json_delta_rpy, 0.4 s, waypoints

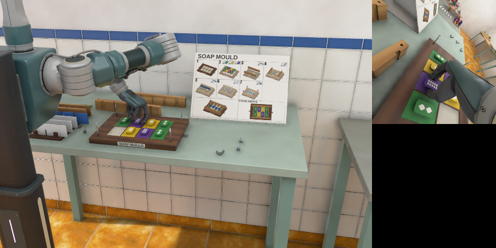R 469 -197 37, 0 1 -100, -5 -100 -1, 30, tips 15 22 125, 24 67 125, 6 69 125, -10 42 56, -22 42 51. Base. Camera -892 -688 669, 89 19 -42, 20 -98 -1

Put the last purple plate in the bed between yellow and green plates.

{"arm": {"position": {"x": -0.4, "y": -0.5, "z": 6.3}, "grip": 0.44, "thumb": {"thumb_x": 0.0, "thumb_y": -5.1, "thumb_z": 0.0}, "index": {"index_x": 0.0, "index_y": 12.8, "index_z": 0.0}, "middle": {"middle_x": 0.0, "middle_y": 7.3, "middle_z": -0.1}, "ring": {"ring_x": 0.0, "ring_y": 0.0, "ring_z": 4.0}, "little": {"little_x": 0.0, "little_y": -2.0, "little_z": 4.0}}, "base": {"forward": 0.3, "left": 0.6, "turn_left": 0.0}}
